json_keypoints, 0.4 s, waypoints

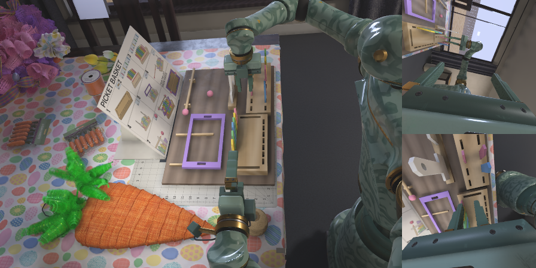R 493 -278 162, 0 0 -100, -100 0 0, 24. L 484 159 304, 0 -100 0, 1 0 100, 110. Base. Camera 390 654 1011, 20 -64 -74, -98 -11 -16
{"right": {"points": [492.6, -277.9, 281.8, 514.8, -277.8, 161.8, 470.4, -277.9, 161.8]}, "left": {"points": [484.7, 279.4, 304.3, 485.0, 159.3, 369.1, 483.3, 159.5, 239.1]}, "base": [0.0, 0.0, 0.000]}

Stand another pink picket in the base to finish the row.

{"right": {"points": [482.1, -363.7, 275.7, 504.0, -364.2, 155.6, 459.6, -364.3, 155.8]}, "left": {"points": [484.6, 279.5, 304.2, 485.0, 159.5, 369.1, 483.3, 159.6, 239.1]}, "base": [-0.1, 0.0, 0.000]}
